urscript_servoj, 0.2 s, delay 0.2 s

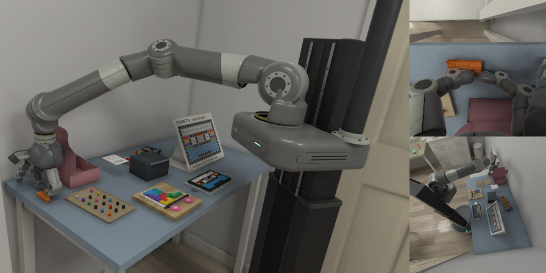R joints 50 84 52 65 131 -68 -97, 690 -285 15, 3 -4 -100, 54 -84 5, 7, tips 0 -17 158, 30 113 167, 0 13 160, -30 115 165. Torso joints 856. Base. Camera 564 683 527, -37 -88 -29, -93 35 13
servoj([0.8682, 1.4660, 0.9058, 1.1289, 2.2777, -1.1914, -1.6862])
rq_move(243)
set_thumb([0.000, -0.017, 0.158])
set_index([0.030, 0.113, 0.167])
set_middle([0.000, 0.013, 0.160])
set_ring([-0.030, 0.115, 0.165])
set_torso([0.856])
set_base([0.000, 0.000, 0.0000])

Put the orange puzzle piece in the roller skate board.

servoj([0.9227, 1.3258, 0.9006, 1.4263, 2.1121, -1.0932, -1.5927])
rq_move(255)
set_thumb([0.000, -0.016, 0.157])
set_index([0.030, 0.110, 0.168])
set_middle([0.000, 0.010, 0.159])
set_ring([-0.030, 0.117, 0.164])
set_base([0.000, 0.000, -0.0001])
